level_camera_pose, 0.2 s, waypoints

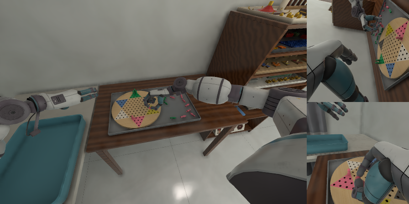R -27 576 491, -42 80 -42, -89 -27 37, 0, tips 25 44 133, 27 71 135, 9 56 78. L -373 418 422, -11 66 75, -92 22 -32, 119, tips 21 14 152, 30 -130 154, 6 -130 154. Base. Camera 684, 0 72 69, 100 0 0
R493644373458580458411473537000t500500500i500500500m500500500 L407604355489566575408522468119t500500500i500500500m500500500 B500500500

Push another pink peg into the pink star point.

R478644370447562443419483557000t502510496i502491496 L407604355490566575408522468119
